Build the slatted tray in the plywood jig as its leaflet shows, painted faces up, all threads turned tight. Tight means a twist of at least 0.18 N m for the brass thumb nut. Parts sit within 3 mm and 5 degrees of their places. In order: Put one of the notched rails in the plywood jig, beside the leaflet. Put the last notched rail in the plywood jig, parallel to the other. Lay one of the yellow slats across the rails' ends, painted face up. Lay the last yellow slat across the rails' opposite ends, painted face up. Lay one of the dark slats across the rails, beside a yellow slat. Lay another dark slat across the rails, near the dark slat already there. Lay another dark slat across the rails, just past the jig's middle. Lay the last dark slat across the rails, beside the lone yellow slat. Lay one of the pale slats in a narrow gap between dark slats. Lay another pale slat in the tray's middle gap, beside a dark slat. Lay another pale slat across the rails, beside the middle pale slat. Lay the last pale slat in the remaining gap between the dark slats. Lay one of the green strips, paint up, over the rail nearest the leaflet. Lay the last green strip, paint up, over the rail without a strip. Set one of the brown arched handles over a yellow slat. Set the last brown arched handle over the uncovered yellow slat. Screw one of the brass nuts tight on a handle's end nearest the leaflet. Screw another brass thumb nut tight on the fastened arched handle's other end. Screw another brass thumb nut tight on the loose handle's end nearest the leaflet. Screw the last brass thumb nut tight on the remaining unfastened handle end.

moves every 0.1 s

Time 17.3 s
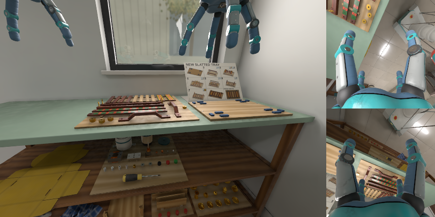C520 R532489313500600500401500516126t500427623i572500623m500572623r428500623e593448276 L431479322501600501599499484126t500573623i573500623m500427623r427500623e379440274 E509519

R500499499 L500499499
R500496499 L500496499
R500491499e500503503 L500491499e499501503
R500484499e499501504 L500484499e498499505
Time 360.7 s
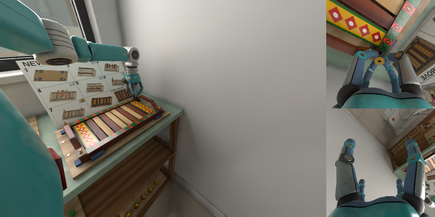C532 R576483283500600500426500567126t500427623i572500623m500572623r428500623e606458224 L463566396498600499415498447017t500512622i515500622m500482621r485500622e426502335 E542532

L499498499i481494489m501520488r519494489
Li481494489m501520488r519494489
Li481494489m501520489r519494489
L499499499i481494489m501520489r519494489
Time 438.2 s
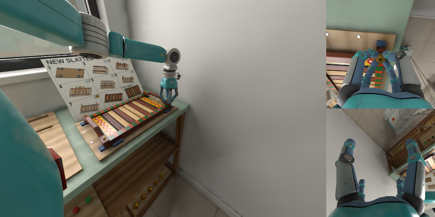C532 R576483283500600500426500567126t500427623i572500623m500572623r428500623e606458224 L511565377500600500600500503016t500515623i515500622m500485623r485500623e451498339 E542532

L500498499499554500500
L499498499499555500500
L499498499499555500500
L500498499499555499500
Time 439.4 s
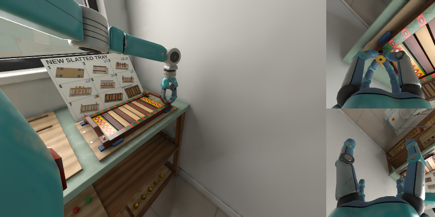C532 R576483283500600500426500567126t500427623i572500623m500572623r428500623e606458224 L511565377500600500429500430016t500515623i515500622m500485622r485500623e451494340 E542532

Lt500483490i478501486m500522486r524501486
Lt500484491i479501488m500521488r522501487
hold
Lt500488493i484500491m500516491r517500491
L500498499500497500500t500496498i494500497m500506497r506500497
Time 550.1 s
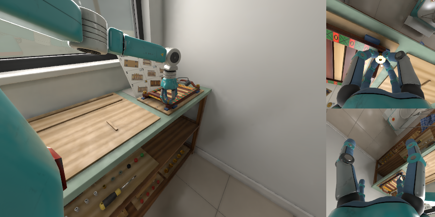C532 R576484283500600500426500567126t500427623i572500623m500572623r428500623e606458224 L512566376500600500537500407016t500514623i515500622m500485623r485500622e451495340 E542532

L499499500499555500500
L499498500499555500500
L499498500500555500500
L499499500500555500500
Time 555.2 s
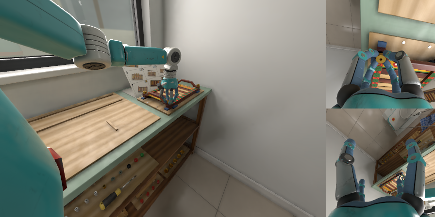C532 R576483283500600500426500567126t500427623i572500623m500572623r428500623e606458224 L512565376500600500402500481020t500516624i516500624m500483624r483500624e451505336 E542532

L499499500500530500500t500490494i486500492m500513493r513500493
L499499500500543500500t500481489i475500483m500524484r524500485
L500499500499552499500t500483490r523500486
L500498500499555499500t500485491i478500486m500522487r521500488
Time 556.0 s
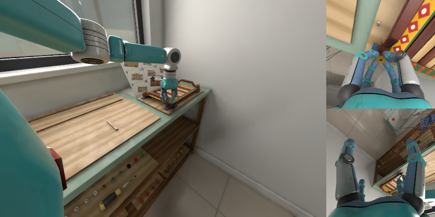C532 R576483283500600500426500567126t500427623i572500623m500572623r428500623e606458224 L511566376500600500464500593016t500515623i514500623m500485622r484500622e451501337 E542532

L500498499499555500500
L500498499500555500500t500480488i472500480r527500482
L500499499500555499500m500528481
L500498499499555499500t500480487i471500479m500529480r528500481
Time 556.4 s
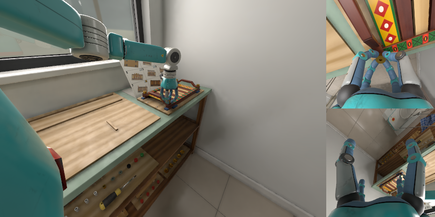C532 R576483283500600500426500567126t500427623i572500623m500572623r428500623e606458224 L511566376500600500542500591016t500514622i514500623m500485622r485500622e451499338 E542532

L500498499499554500500
L500498499500555500500
L499498498500555499500
L499498498499555500500
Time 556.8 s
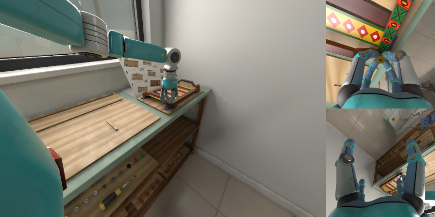C532 R576483283500600500426500567126t500427623i572500623m500572623r428500623e606458224 L512566376500600500595500532016t500514622i514500623m500485622r485500622e451497339 E542532

L499498499499555500500
L499498499499555500500
L499498499499555500500
L499498499500555500500
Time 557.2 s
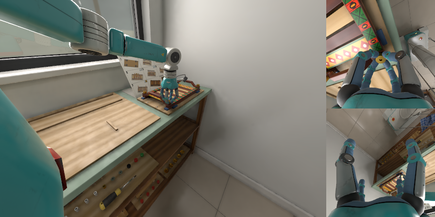C532 R576483283500600500426500567126t500427623i572500623m500572623r428500623e606458224 L512566376500600500589500454016t500514622i514500623m500485622r485500622e451495339 E542532

L499498499500555499500
L499498499499555500500
L499498499499554500500
L499498499500554500500
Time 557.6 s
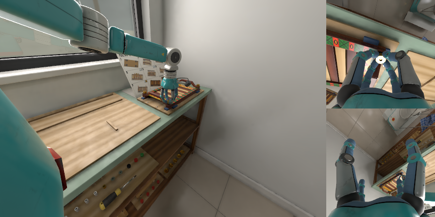C532 R576483283500600500426500567126t500427623i572500623m500572623r428500623e606458224 L512566376500600500528500404016t500514622i514500623m500485622r485500622e451494340 E542532

L499498499500555499500
L499498500499555500500e500501499
L499498500499555500500
L499498500500555500500
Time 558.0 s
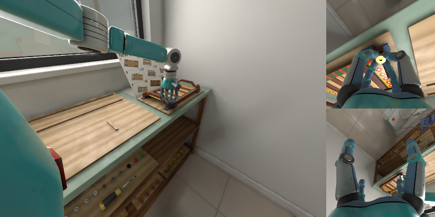C532 R576483283500600500426500567126t500427623i572500623m500572623r428500623e606458224 L512566376500600500450500413016t500514622i514500623m500485622r485500622e451494340 E542532

L499498500500543500500
L499498500500521500500
L499498500500506500500
hold
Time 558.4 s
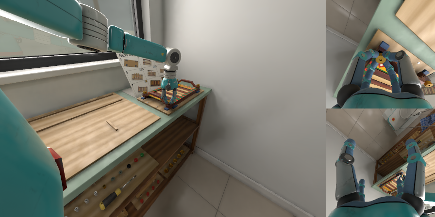C532 R576483283500600500426500567126t500427623i572500623m500572623r428500623e606458224 L512566376500600500421500439016t500514622i514500623m500485622r485500622e451493340 E542532

hold
L499498500500497500500t500489495i484500491m500516492r516500492
L499498500500492500500t500501500i499500500m500501500r501500500
L499498500500484500500t500501500i501500500m500499500r499500500
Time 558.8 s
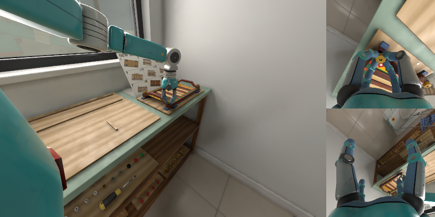C532 R576483283500600500426500567126t500427623i572500623m500572623r428500623e606458224 L512566376500600500424500435018t500515623i515500623m500484623r484500623e451493340 E542532

L499499499501474500500t500502500i502500500m500497500r497500500
L499499499501460500500t500503499i503500499m500497499r497500499
L500499499500448500500m500497499r497500499
L500498499500443500500r498500500
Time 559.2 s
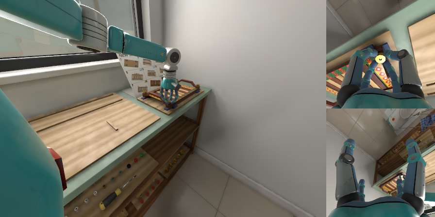C532 R576483283500600500426500567126t500427623i572500623m500572623r428500623e606458224 L511566376500600500469500405024t500519622i519500623m500481622r481500622e451494340 E542532

L500498499500441501500t500501500i503500500m500498500
L499498499501441501500t500501501m500498501r499500501
L500499499501441500500t500502501r499500501
L500498500501441500500r499500501
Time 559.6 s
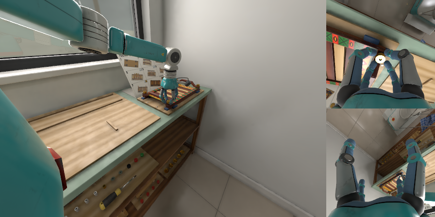C532 R576483283500600500426500567126t500427623i572500623m500572623r428500623e606458224 L511566376500600500553500415028t500520623i521500623m500479623r479500623e451495340 E542532

L499498500501441500500
L499498499501442500500
L500499499501442500500
L500499499500441500500e500507497
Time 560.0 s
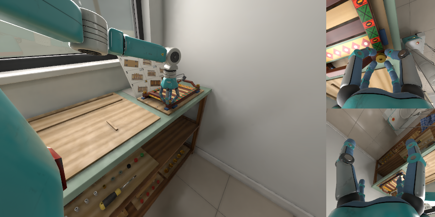C532 R576483283500600500426500567126t500427623i572500623m500572623r428500623e606458224 L511565377500600500597500474029t500521623i521500623m500479623r479500623e451496339 E542532

L499499499500441500500
L499498499501441500500
L499498499501441501500
L500499499500441501500
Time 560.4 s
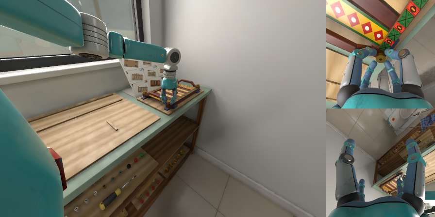C532 R576483283500600500426500567126t500427623i572500623m500572623r428500623e606458224 L511566376500600500582500557029t500521623i521500623m500479623r479500623e451498338 E542532

L500499500501441500500
L499498499501441500500
L499498499501441500500
L499498499500441501500
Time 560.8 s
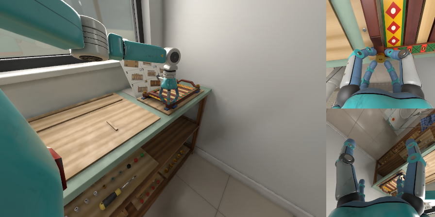C532 R576483283500600500426500567126t500427623i572500623m500572623r428500623e606458224 L511566376500600500498500600029t500521623i521500623m500479623r479500623e451500338 E542532

L500499499500441500500
L500499499501442500500e501508497
L500498499501442501500
L499498499500441501500
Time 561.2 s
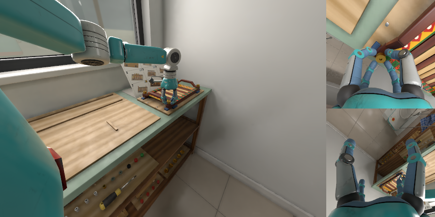C532 R576484283500600500426500567126t500427623i572500623m500572623r428500623e606458224 L512566376500600500423500564029t500521623i521500623m500479623r479500623e451503337 E542532

L499499500500441500500
L499499500501441500500
L500498499501445500500
L500498499501465500500
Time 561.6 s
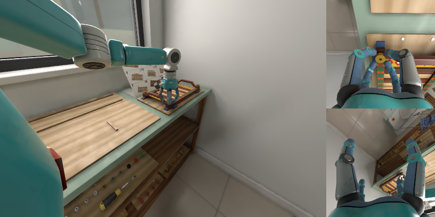C532 R576484283500600500426500567126t500427623i572500623m500572623r428500623e606458224 L512566376500600500401500484029t500521623i521500623m500479623r479500623e451505336 E542532

L499499499500487500500
hold
hold
L500498499500501500500t500496500i496500500m500504500r505500500
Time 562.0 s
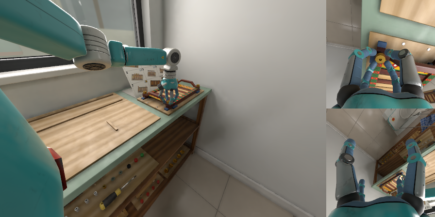C532 R576484283500600500426500567126t500427623i572500623m500572623r428500623e606458224 L511566376500600500404500473029t500521623i521500623m500479623r479500623e451505336 E542532

L500498499500502500500t500495500m500505500r506500500
L500498499500504500500t500495500i495500500m500505500r506500500
L499498500500506500500t500495500i495500500m500505500r506500500
L499498500500513500500i495500500m500505500r501500499
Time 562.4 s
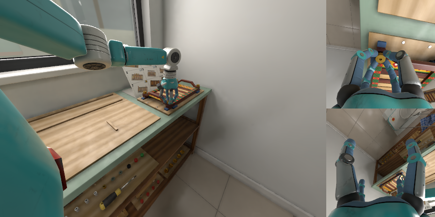C532 R576484283500600500426500567126t500427623i572500623m500572623r428500623e606458224 L511566376500600500402500481020t500516624i517500624m500483624r484500624e451505336 E542532

L500499499500523500500t500498499i498500499m500502499r504500498
L500499499500537500500t500491495i487500493m500514493r515500492
L499499500500549499500t500482489i476500485m500525484r527500484
L500499500499554499500t500478486i471500479m500531478r532500477
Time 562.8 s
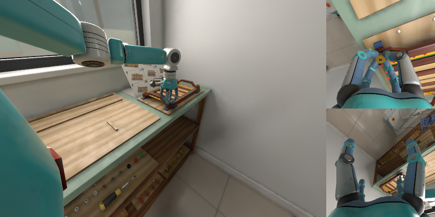C532 R576484283500600500426500567126t500427623i572500623m500572623r428500623e606458224 L511566376501600500408500538016t500515623i515500622m500485623r485500623e451503336 E542532

L500498499499555500500m500530479r531500478
L500498499500555500500
L499498499500555499500i472500480
L499498499500555499500
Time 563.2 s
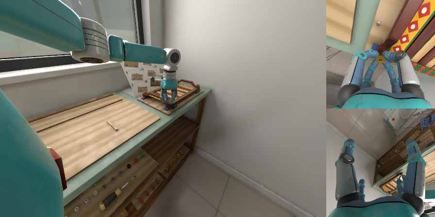C532 R576484283500600500426500567126t500427623i572500623m500572623r428500623e606458224 L511566376501600500464500593016t500514623i515500622m500485623r485500623e451501337 E542532

L500499499500555500500
L500498499499555500500e501499500
L499498499499555500500
L499499499500556500500
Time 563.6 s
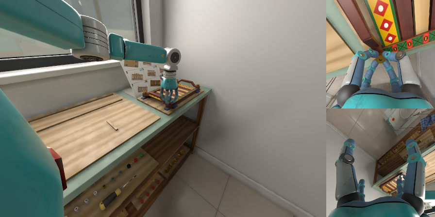C532 R576483283500600500426500567126t500427623i572500623m500572623r428500623e606458224 L512566376500600500533500594016t500514622i515500622m500485623r485500623e451500338 E542532

L499498499500555500500
L499498499499555500500
L499499499499555500500
L499498499499555499500
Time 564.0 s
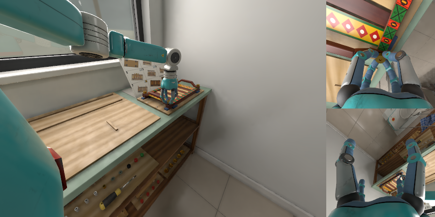C532 R576483283500600500426500567126t500427623i572500623m500572623r428500623e606458224 L512566376500600500595500531016t500514622i515500622m500485623r486500623e451498339 E542532

L499498499499553499500
L499498500500541500500
L499498499500529500500
L499498499500522500500
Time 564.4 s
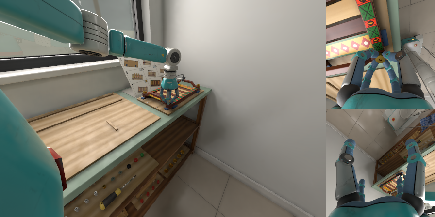C532 R576483283500600500426500567126t500427623i572500623m500572623r428500623e606458224 L511566376500600500597500477016t500515622i515500622m500485623r485500623e451496339 E542532

L499498500500521500500
L499498500500521500500
L499498499500519500500
L499498499500515500500
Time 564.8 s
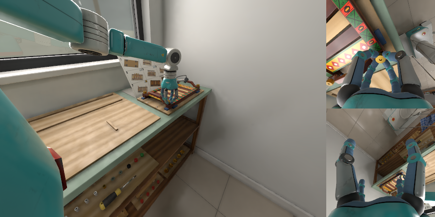C532 R576483283500600500426500567126t500427623i572500623m500572623r428500623e606458224 L511566376499600500587500451016t500515622i515500622m500485623r485500623e451496339 E542532

L499498500500510499500
L499498500500507499500
L499498499500507500500
L500499499500507500500
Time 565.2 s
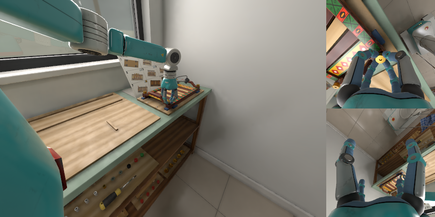C532 R576483283500600500426500567126t500427623i572500623m500572623r428500623e606458224 L511566376500600500581500441016t500515622i515500622m500485623r485500623e451495339 E542532

L500499500500507500500
L499498499500508500500
L499498499500508500500
L499499500500507500500
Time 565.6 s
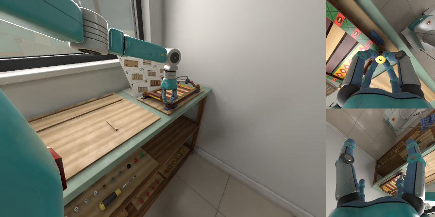C532 R576483283500600500426500567126t500427623i572500623m500572623r428500623e606458224 L511566376500600500575500434016t500515622i515500622m500485623r485500623e451495339 E542532

L499498499500498500500
hold
hold
hold
hold
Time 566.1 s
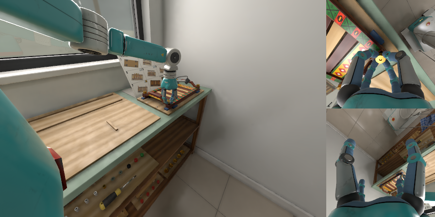C532 R576483283500600500426500567126t500427623i572500623m500572623r428500623e606458224 L511566376500600500577500436016t500515622i515500622m500485623r485500623e451495339 E542532

L499499499500504500500
L499499499500508500500
hold
L499498499500503500500
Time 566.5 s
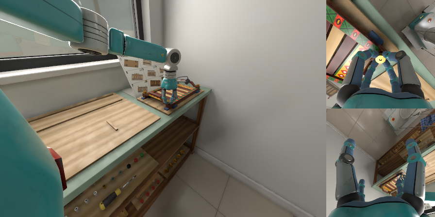C532 R576483283500600500426500567126t500427623i572500623m500572623r428500623e606458224 L511566376500600500573500431016t500515622i515500622m500485623r485500623e451495339 E542532

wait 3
Lt500489494i485500492m500517491r517500491
Lt500499500i499500500m500501500r501500500
Lt500501500i501500500m500499500r499500500
Lt500502500i502500500m500498500r498500500
Lt500503499i503500499m500497499r497500499
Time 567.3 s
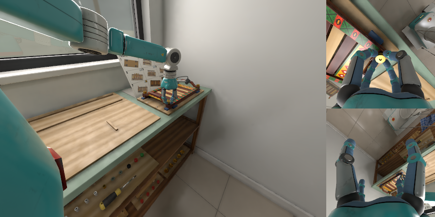C532 R576483283500600500426500567126t500427623i572500623m500572623r428500623e606458224 L511566376500600500572500431021t500517623i518500623m500483623r483500624e451495340 E542532

L500499500t500507499i507500499m500493499r492500499
Lt500507500i508500500m500493500
Li505500501
hold
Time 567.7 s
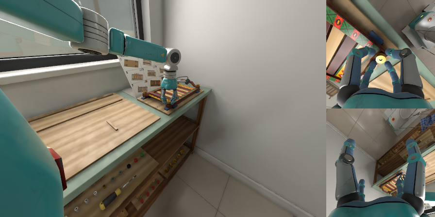C532 R576483283500600500426500567126t500427623i572500623m500572623r428500623e606458224 L511566376500600500572500430034t500524623i524500622m500476623r476500623e451495339 E542532

hold
L499496499
L499491499
L500481499
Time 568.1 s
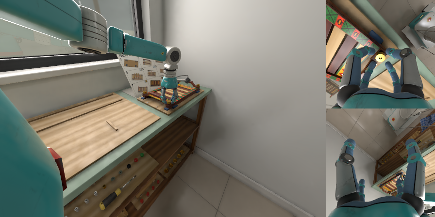C532 R576483283500600500426500567126t500427623i572500623m500572623r428500623e606458224 L511564376500600500572500430036t500525623i525500623m500476623r475500623e451495340 E542532

L500471498
L501461491
L503454480
L506454467
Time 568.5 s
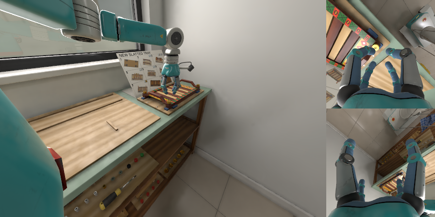C532 R576483283500600500426500567126t500427623i572500623m500572623r428500623e606458224 L513547370500600500572500430036t500525623i525500623m500476623r475500623e447487342 E542532

L508461456500500500500
L508469455
L506476461
L504483471
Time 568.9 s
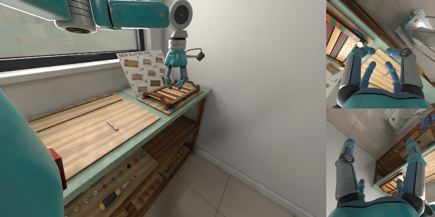C532 R576483283500600500426500567126t500427623i572500623m500572623r428500623e606458224 L515535353500600500572500430036t500525623i525500623m500476623r475500623e443482343 E542532

L503489481
L502493490
hold
hold
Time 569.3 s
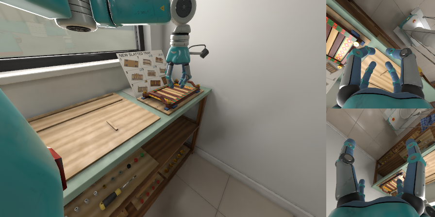C532 R576483283500600500426500567126t500427623i572500623m500572623r428500623e606458224 L516533349500600500572500430036t500525623i525500623m500476623r475500623e444481343 E542532

L499499499
hold
hold
hold
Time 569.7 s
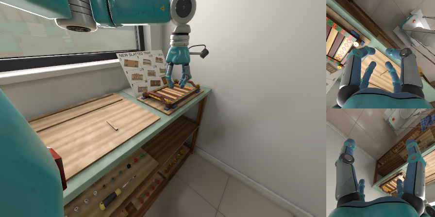C532 R576483283500600500426500567126t500427623i572500623m500572623r428500623e606458224 L516533349500600500572500430036t500525623i525500623m500476623r475500623e444481343 E542532

hold
hold
hold
hold
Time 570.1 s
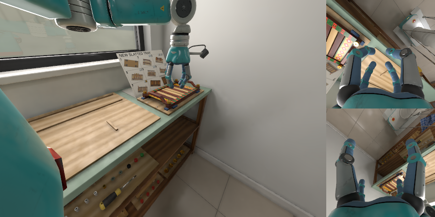C532 R576483283500600500426500567126t500427623i572500623m500572623r428500623e606458224 L516533349500600500572500430036t500525623i525500623m500476623r475500623e444481343 E542532

done
